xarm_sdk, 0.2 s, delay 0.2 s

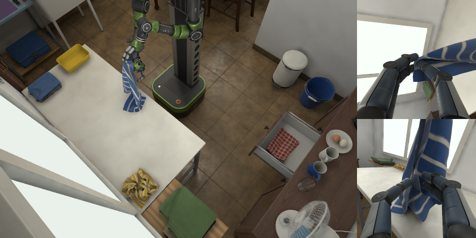R 495 73 397, 80 59 12, 53 -79 30, 21, tips 0 -19 145, 12 19 147, -12 18 146. L 531 102 659, 97 9 -24, -24 -2 -97, 0, tips 0 6 146, 12 -4 148, -12 -1 146. Base. Camera 971 995 1827, -29 -31 -91, -68 73 -3
right.set_servo_cartesian([495.4, 73.2, 397.3, 67.8, -71.2, 147.3])
right.set_gripper_position(139)
right.move_thumb(0.0, -19.2, 145.0)
right.move_index(11.5, 18.6, 147.0)
right.move_middle(-11.5, 18.3, 146.2)
left.set_servo_cartesian([530.9, 101.5, 659.5, -104.1, -0.1, -84.7])
left.set_gripper_position(0)
left.move_thumb(0.0, 5.9, 145.9)
left.move_index(11.5, -4.4, 148.1)
left.move_middle(-11.5, -1.4, 146.1)
base.move(0.0, 0.0, 0.0)

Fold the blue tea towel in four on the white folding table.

right.set_servo_cartesian([495.3, 75.4, 397.4, 67.7, -71.3, 147.3])
right.set_gripper_position(140)
right.move_thumb(0.0, -19.8, 145.2)
right.move_index(11.5, 18.3, 146.4)
right.move_middle(-11.5, 18.9, 146.2)
left.set_servo_cartesian([530.7, 101.5, 659.6, -104.0, -0.1, -84.7])
left.move_thumb(0.0, -21.6, 128.9)
left.move_index(11.5, 19.8, 134.6)
left.move_middle(-11.5, 18.8, 134.9)
